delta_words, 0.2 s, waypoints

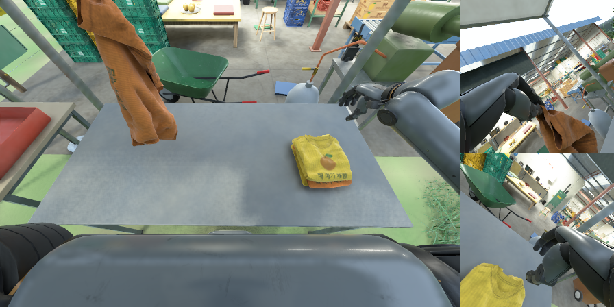R 417 382 420, 1 98 18, 0 -18 98, 45, tips 16 16 124, 26 77 124, 6 78 124, -15 78 121. L -275 63 412, 46 68 57, -42 74 -53, 0, tips 15 -41 123, 24 -49 125, 6 -50 126, -13 -48 121. Base. Head 0 58. Camera 650, 0 85 53, 100 0 0

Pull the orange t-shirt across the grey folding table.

R right 0 close 1t500500500i500501500r500500500 L right 32 up 18 away 7 tipaway 2 cw 2 tipright 1t508461477i498524487m500515491r500500500 E499500
